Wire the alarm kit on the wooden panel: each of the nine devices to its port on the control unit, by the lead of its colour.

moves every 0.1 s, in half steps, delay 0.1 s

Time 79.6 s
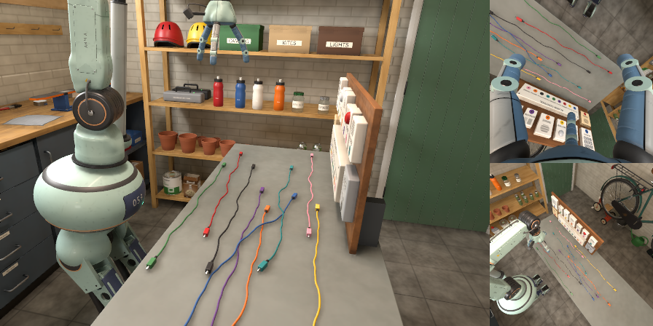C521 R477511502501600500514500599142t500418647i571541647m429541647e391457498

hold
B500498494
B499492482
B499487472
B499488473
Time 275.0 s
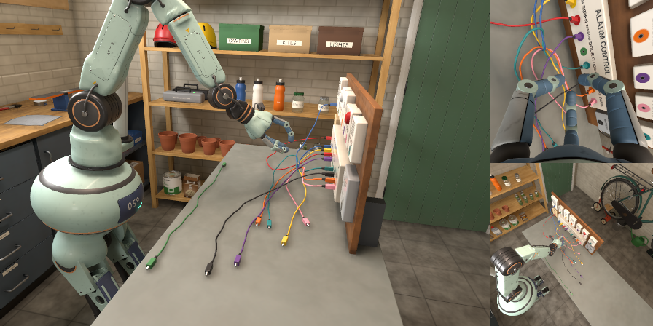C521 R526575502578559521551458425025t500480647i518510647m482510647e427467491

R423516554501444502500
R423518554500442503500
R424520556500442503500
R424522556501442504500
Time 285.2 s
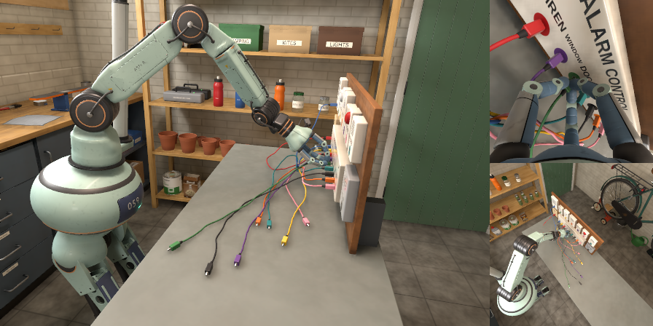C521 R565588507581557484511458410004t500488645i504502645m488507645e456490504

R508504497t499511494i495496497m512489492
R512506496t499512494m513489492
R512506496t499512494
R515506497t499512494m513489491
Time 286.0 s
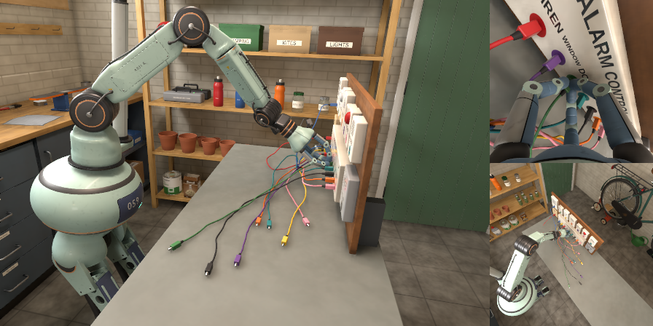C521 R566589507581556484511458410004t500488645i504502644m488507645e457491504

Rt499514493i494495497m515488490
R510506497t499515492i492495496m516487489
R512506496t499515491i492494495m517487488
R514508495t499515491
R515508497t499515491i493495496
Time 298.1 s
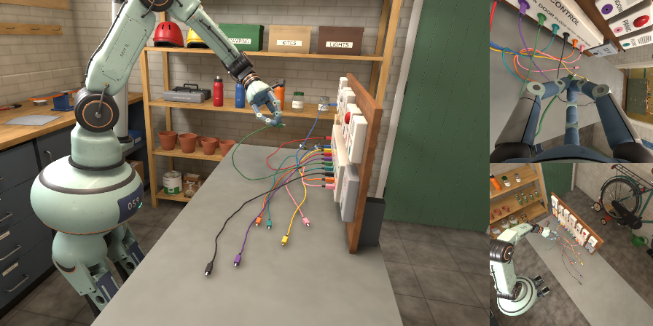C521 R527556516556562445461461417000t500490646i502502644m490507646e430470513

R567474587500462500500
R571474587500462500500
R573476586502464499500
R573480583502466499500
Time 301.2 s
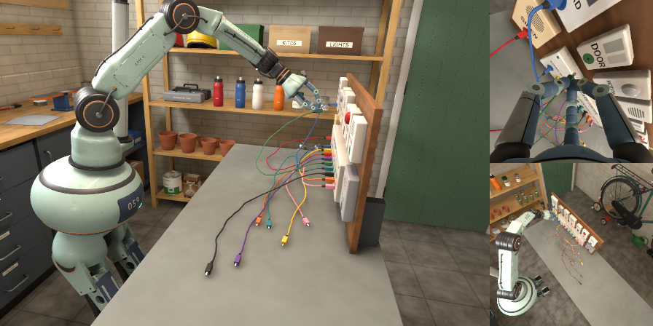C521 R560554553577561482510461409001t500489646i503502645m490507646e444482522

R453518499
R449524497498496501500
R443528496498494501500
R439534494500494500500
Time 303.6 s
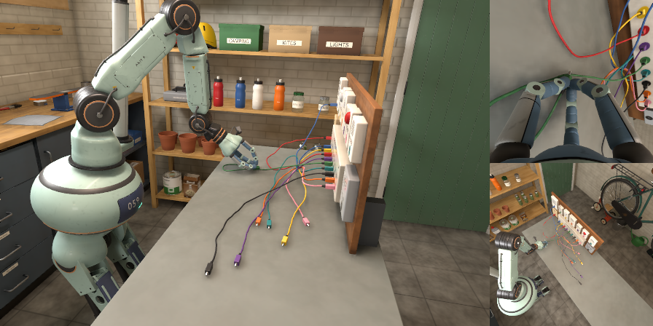C521 R507608539579562499530461413001t500490647i503502646m490506647e446485525

Rm506496497
Rt500505498i495496497m507495497
Rt500506497i494496496m508494496
Ri493495496m509494495
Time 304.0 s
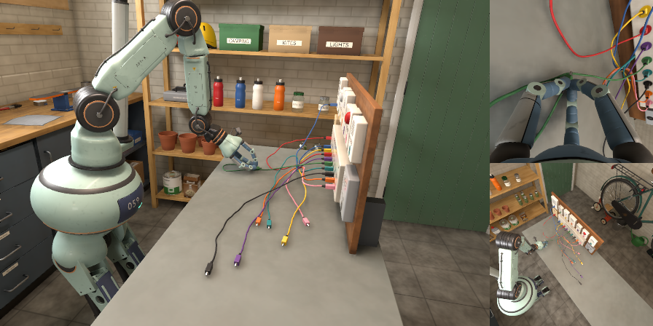C521 R507608540579562499530461413000t500490646i503502646m491507647e446485525

Rt500507496i492494495m510493494
Rt500508496i491494494m511493493
Rt500509496i490494494m511492493
R500500497
R497498495
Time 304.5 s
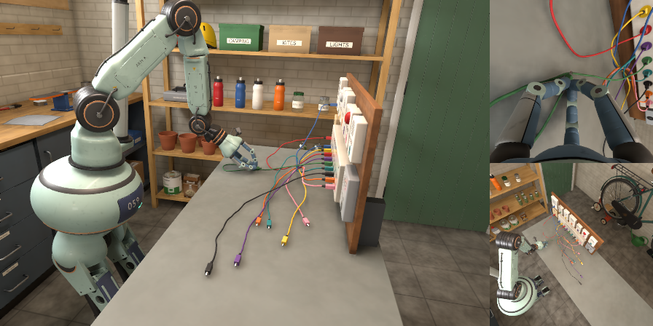C521 R507608539579562499530461413000t500490647i502502646m491507647e446485525

R493498490
R488498484t500506497i494496496m508494495
R483498480t500504498i497497498m505496497
R484502482
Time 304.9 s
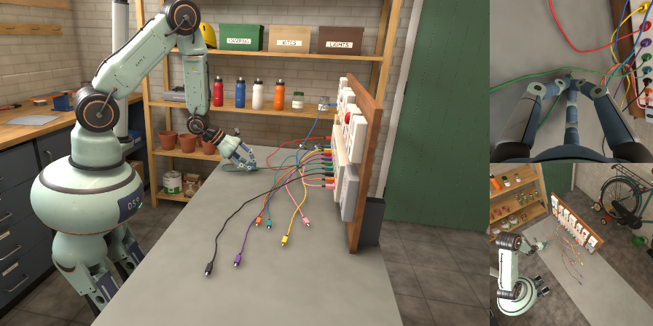C521 R505608536579562499530461413000t500490647i502502646m490506647e445484523

R488506486
R494504492m506496497
Rt500505498i495497497
Rt500506497i494496496m507494496
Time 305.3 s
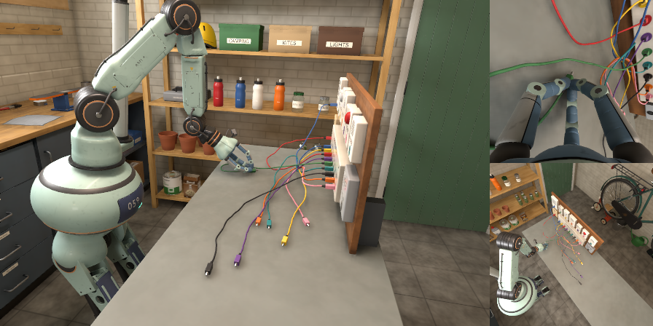C521 R503608534579562499530461413001t500490647i502502646m490507647e446484523

Ri493495495m509494495
Rt500507496i492494494m510493494
Rt500508496i491494494m511493494
Rt500507496i493495495m510493494
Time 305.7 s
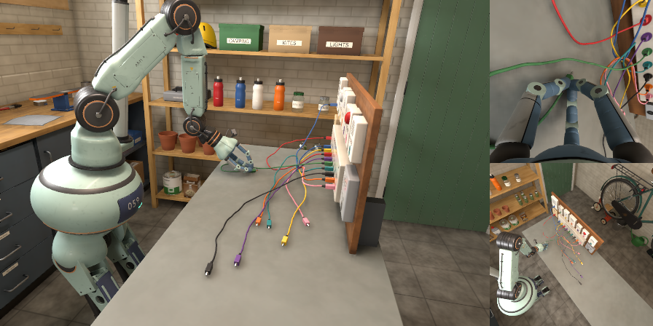C521 R503608534579562499530461413000t500490646i502502646m491507647e446484523

Rt500501498i501500498m503497497
R500502500t500493500i512506500m495501499
Rt500490500i515508501m491503500
Rt500489501m491503501
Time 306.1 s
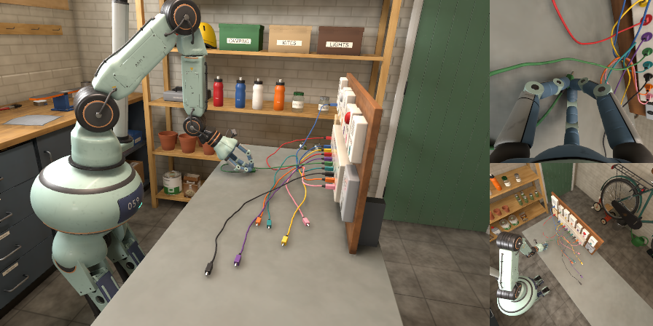C521 R503608534579562499530461413011t500485646i510506645m489508646e446484523

Rt500494500m491503501
Rt500498500
Rm498501500
Rm501500500
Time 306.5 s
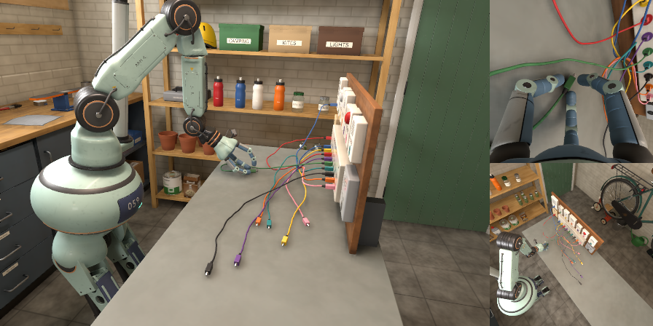C521 R503608534579562499530461413026t500479646i517510647m481511647e446484523

hold
hold
hold
hold
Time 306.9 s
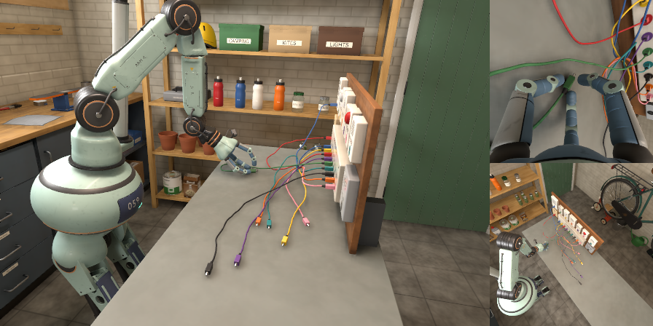C521 R503608534579562499530461413025t500479646i517510647m482511647e446484523

hold
hold
hold
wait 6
R502500499500496500500
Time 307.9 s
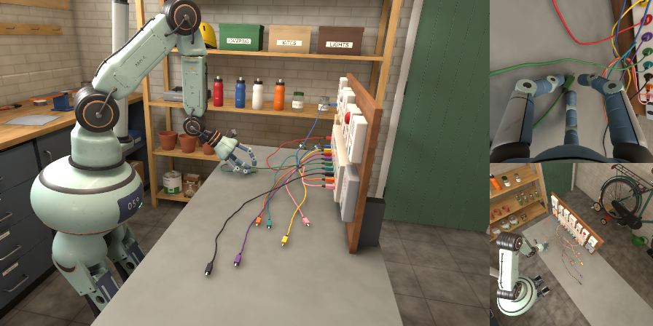C521 R503608534579562499530461413025t500479646i517510647m482510647e446484523

R502502496500492500500
R503504493500490500500
R504502495500490500500
R504502495500492500500
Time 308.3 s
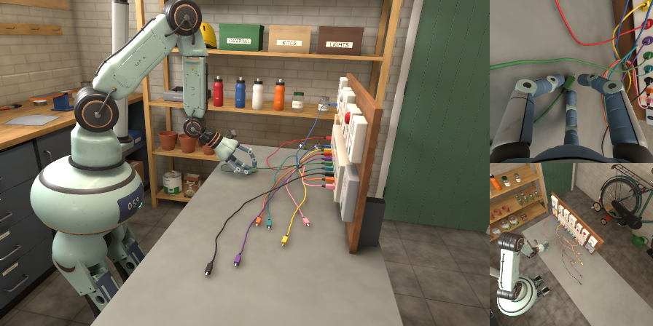C521 R504609533579562504535461415025t500479646i517510647m482510647e447485520

R504502495500492500500
R502502496500492500500
R502502496500492500500
hold
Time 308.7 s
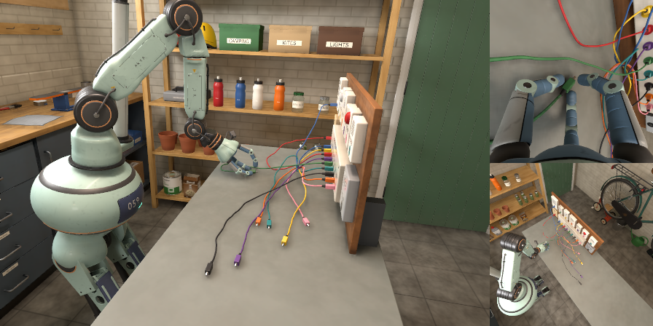C521 R504609533578562509540461417025t500479646i517510647m482510647e449485517

R502502499
Rt500500501
hold
hold
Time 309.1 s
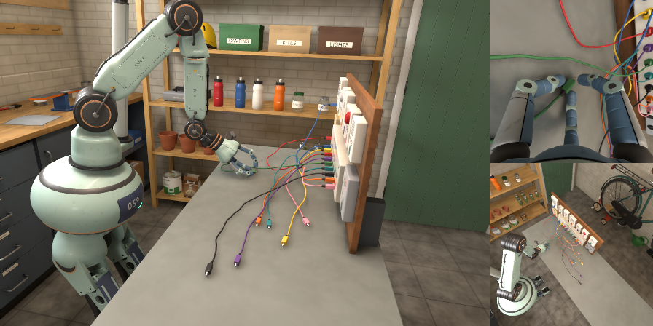C521 R504609532578562509541461418024t500480646i517510647m482510647e449485517

hold
hold
R500502500t500505500i496497500m504497500
R500504500
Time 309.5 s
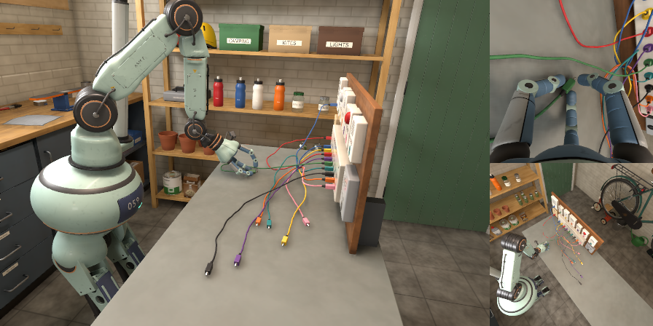C521 R504609532578562509541461418023t500481647i517510647m483510647e449485517

R500506500t500505500i496497500m504497500
Rt500499500i495497500m500500499
R500504500t500498500i495498500m499500500
R500506500i495498500
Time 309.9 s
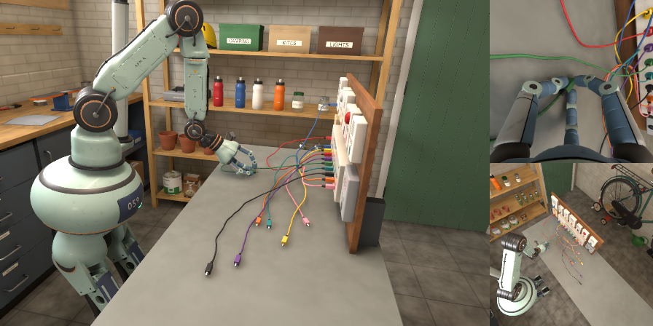C521 R504610533578561509541461418013t500486646i511506647m486509646e449486517

Ri495497500
Ri495497500
Ri495497499
Rt500501500i496498497m502497499
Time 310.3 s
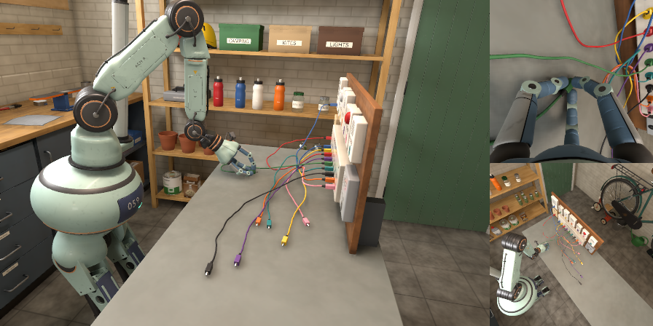C521 R504610533578561509541461417010t500486645i507504647m486510646e449486518

Rt500504499i493496495m506495497
Rt500507497i491495493m510493495
Ri491495494
hold
Rm507495496
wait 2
R500488500
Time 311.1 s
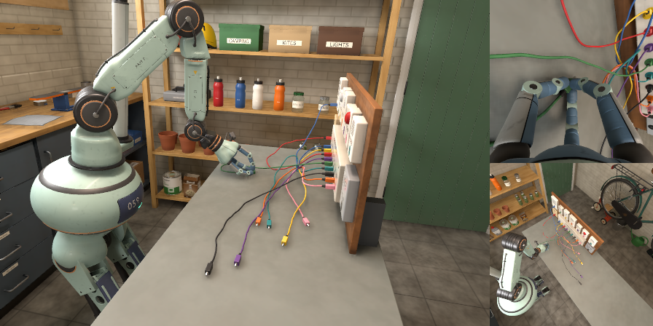C521 R504610533579561509540461418005t500488645i505503645m488508645e450486518

R502470499
R503450500500502500500t500504498i497498498m506495496
R507438503500504500500t500503499i499500500m504496498
R520426511500506500500t500503498m504496497
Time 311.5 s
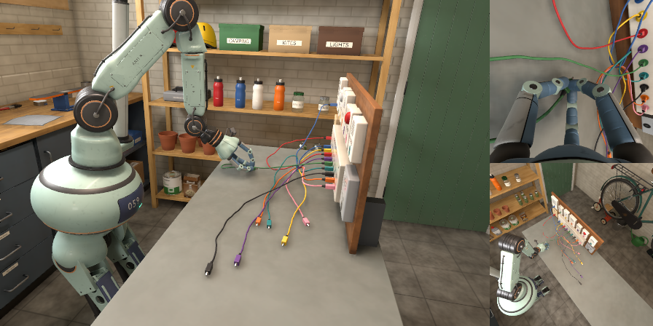C521 R505602532578562508540461417004t500487645i503501644m488508645e441478514

R535420519498508501500i499500500
R552416525498512501500i499499499
R561414528500514500500
R569414532499514498500
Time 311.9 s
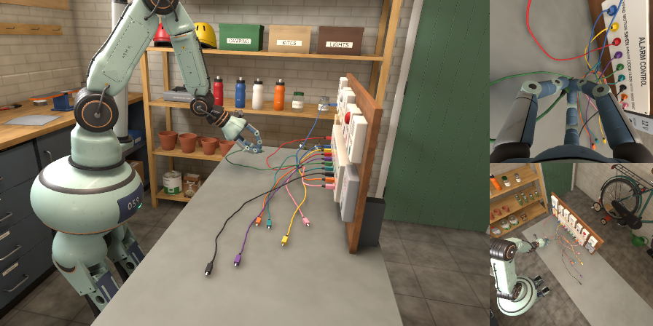C521 R513585537578562502534460415004t500487645i503501644m488508645e429469511

R569418535499512498500
R571422535500514500500t500504498i500499500m504496498
R574424536500514500500
R577430536500514500500
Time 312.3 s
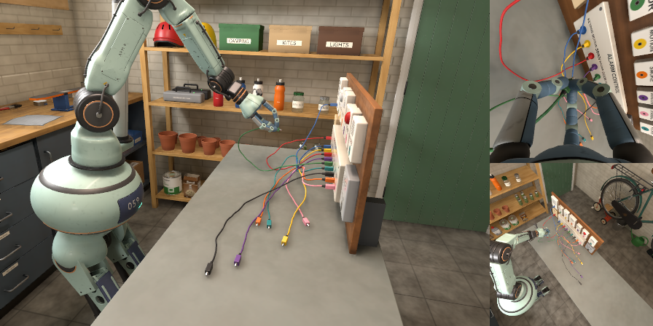C521 R529566544578562494525460412005t500487645i503501644m488508645e428469513

R583428534500514500500
R586436532500514500500
R590442530500512500500
R588464521499510498500t500505498m504495497
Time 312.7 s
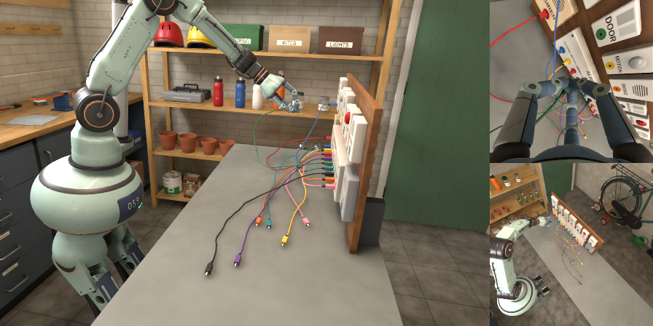C521 R547551551577562486516461409005t500487645i504501644m488508645e436475518

R584482511500508497500t500506497i499499499m505494496
R572504501500506497500t500507497i498499499m507493496
R557518494499504498500i497498499
R541522493499502498500
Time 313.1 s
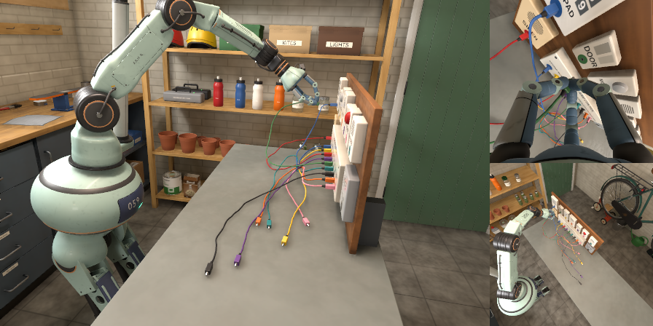C521 R564549553576562481510460409004t500487645i503501644m488508645e446485523

R527518493t500506497i499499499m505494496
R514510495t500505498i501500500m504495497
hold
hold
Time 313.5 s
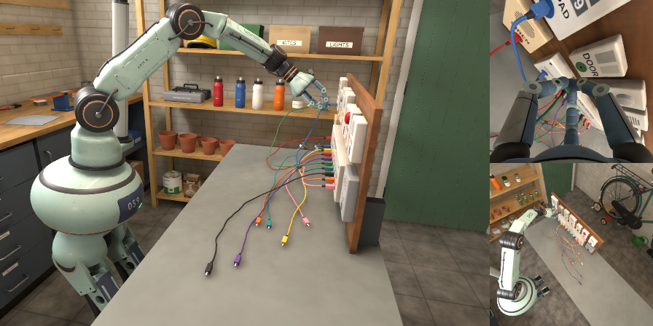C521 R569552552576562481509460409004t500487645i504501644m488508645e449488524

Ri499500500
hold
hold
R508502497500500497500
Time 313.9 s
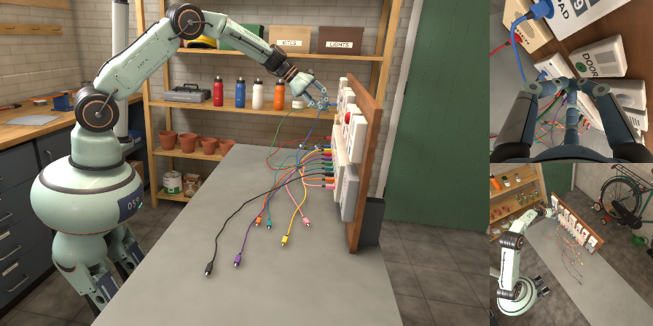C521 R569552552576562481509460409004t500487645i503502644m488508645e449488524

R515504497499500496500
R519506496497498492500
R521504495497498490500
R519502496
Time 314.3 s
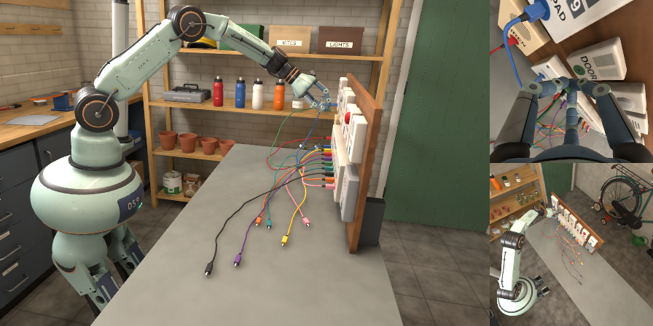C521 R572553551579558481508459409004t500487645i503502644m488508645e451490524

R515500497499500496500
R512500496
R510500497
R509500499
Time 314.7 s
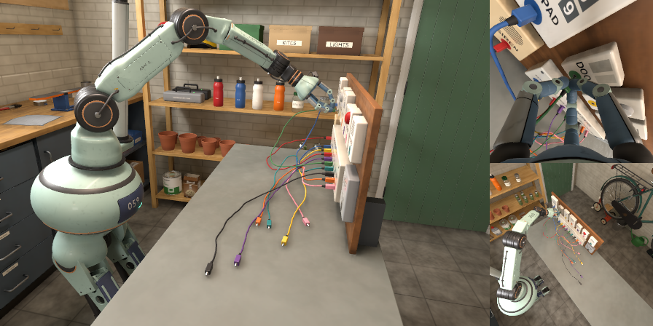C521 R576553550581556481507458409004t500487645i503502644m488508645e452491524

R508502497
R508502497t500506496i499498499m506493496
Rt500507496i498497499m507493496
Ri497497498m507493495
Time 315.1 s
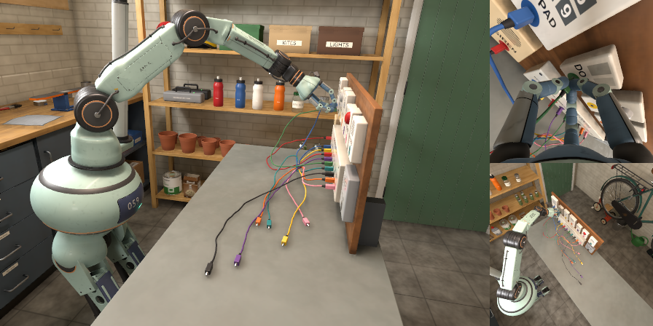C521 R576553551581555481507458409004t500487645i503502644m488507645e453492524

hold
Rt500508496i498497498
Ri498498499m507494496
Rt500510495i495496497m510492494
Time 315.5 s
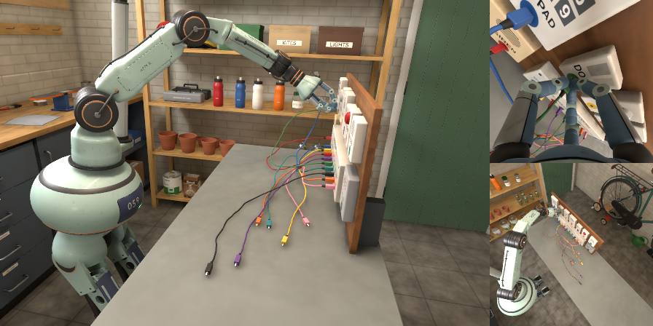C521 R577553550581555481507458409004t500487645i503502644m488507645e453492524

R508504497t500511495m511492494
R512506496i494495496m511492493
R514510495t500511494
R514510495
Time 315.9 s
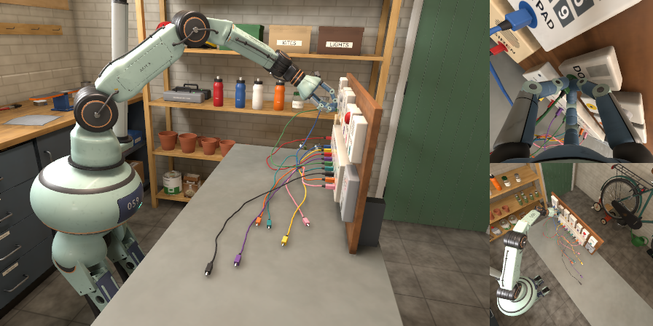C521 R577552550581555481507458409003t500488645i503501644m488507645e454493524

R513510494
Ri496495497
hold
hold
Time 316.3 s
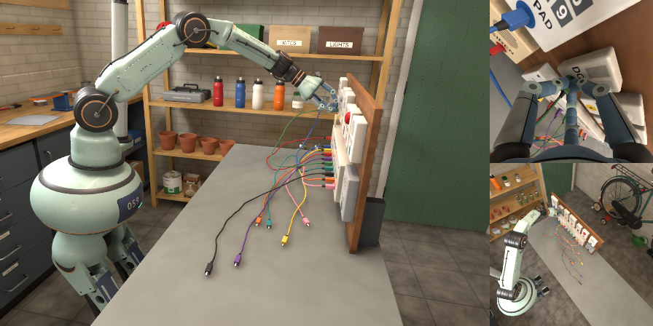C521 R578553550581555481507458409003t500488644i503501644m488507645e454493524

hold
R510510497
R512510496
R514510495
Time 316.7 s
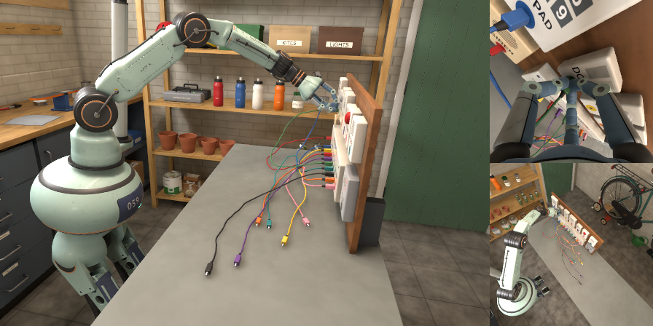C521 R578553550581555481507458409003t500488644i503502644m488507645e454494524

hold
hold
R514510495t500513493i494494496m515490491
Ri493493496
R515510494
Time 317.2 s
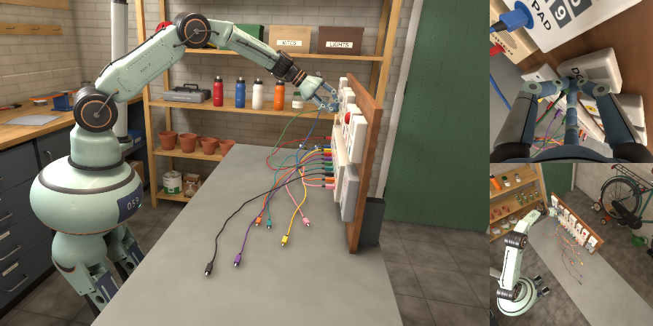C521 R579553550581555481507458409003t500488644i503501644m488507644e454494524

R517512496
Rt500513492i494495496m515489490
Rt500510495i488494491m515490491
hold
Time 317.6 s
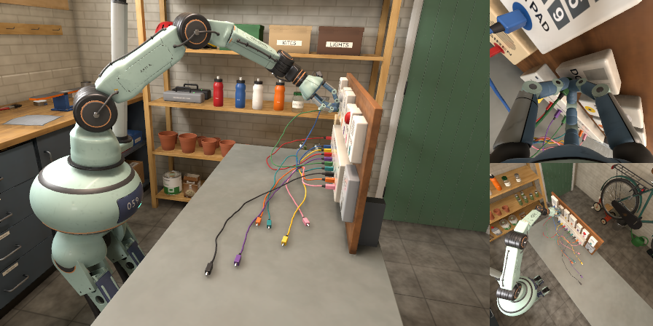C521 R579552550581555481507458409002t500489644i502500643m488508644e455494524

hold
R509514496t500508497i491495495m512492494
R505514497t500503499i497499499m504497498
R503514498t500499500i501501501m499500500
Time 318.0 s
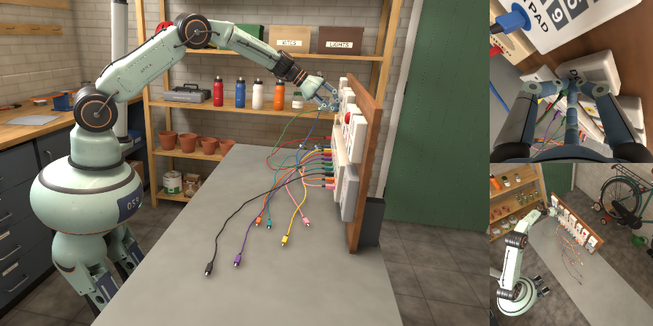C521 R579552550581555481507458409002t500488645i501500643m489508645e455494524

R503512498t500497500i503502500m497501500
R499510498t500496500i504502500m496501500
R490502500
R484490502
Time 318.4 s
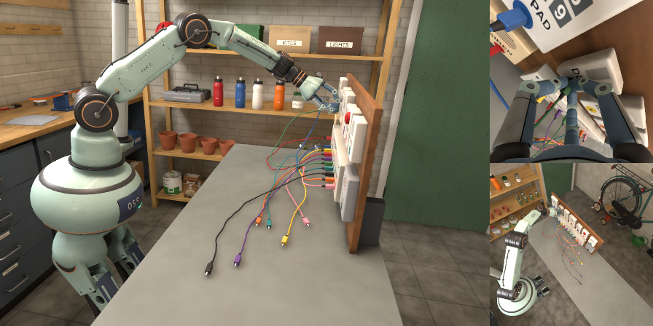C521 R578553550581555481507458409010t500484645i506502643m485509645e454493524

R479474505m501499500
R470464506t500499500i506504501m501499500
R463456507t500498501i510506503m499500501
R454456494500506500500t500497501i510506503m498501501
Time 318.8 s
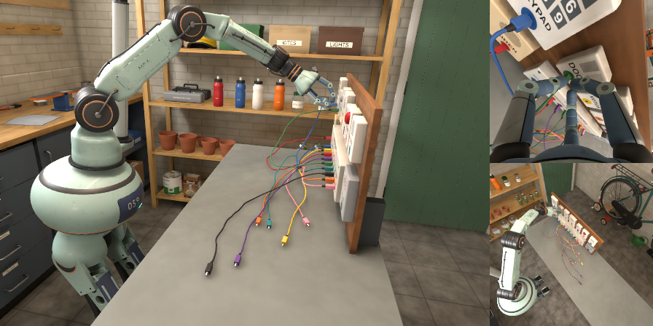C521 R572546551581555481507458409014t500483645i510505644m485509645e449487523

R445462475501512502500t500497502i507505503
R443486444501520502500i504503502m498501501
R447512415501526502500
R453528399501530502500t500499500i502501500
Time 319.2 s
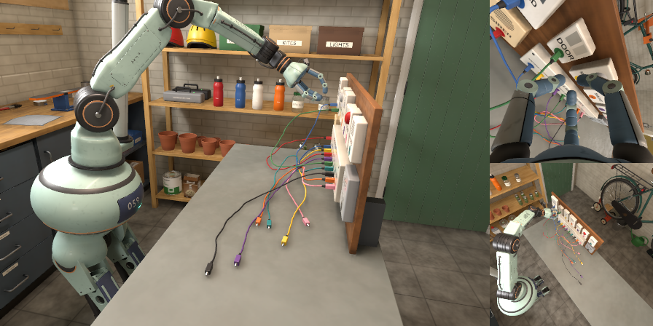C521 R560543539578556471495459409023t500480647i517510647m483510646e440478518

R455536395501532502500
R458540395501536502500
R459542394501538502500
R463546392502540503500
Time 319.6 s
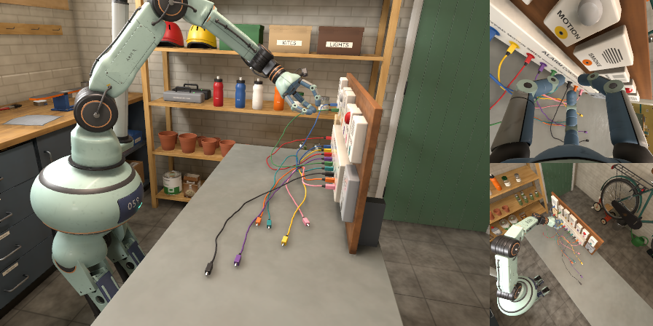C521 R550551515567557453472460413024t500479646i518510646m483510646e439475513

R463546392502542503500
R464546393501542502500
R464548393501542502500
R465550392501542502500
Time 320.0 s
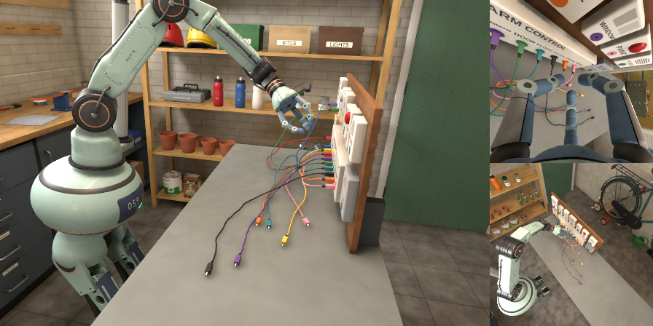C521 R542561491549559436447461424025t500479646i518510646m483510646e442477508

R465552392501542502500
R466552397501540502500
R465554395502540503500
R465556395502538503500
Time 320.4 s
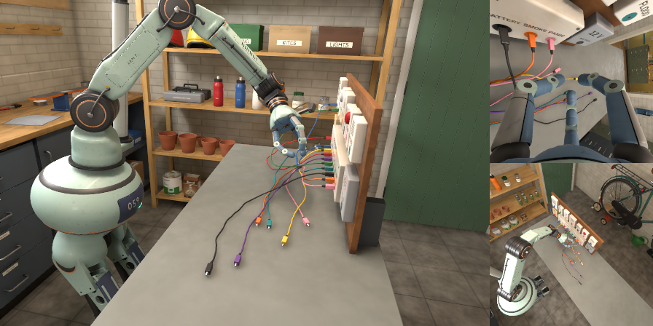C521 R534573467526561425427462443025t500479646i518510646m483510646e450483502

R469558397501536502500
R470560406501532502500
R472560415501528502500
R476560429500524500500
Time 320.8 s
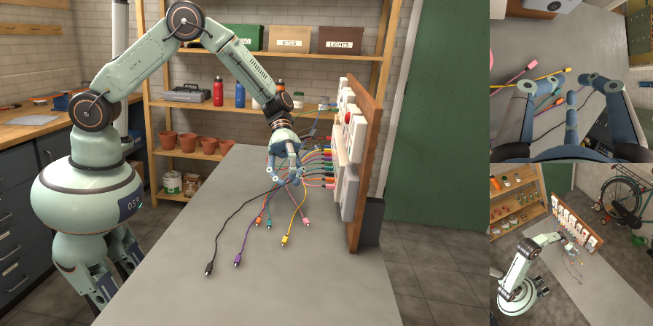C521 R527586446507562422416461462025t500479646i518510646m483510646e457491494

R481562445500520500500
R490558468500516500500
R495554486500512500500
R500544497500506500500
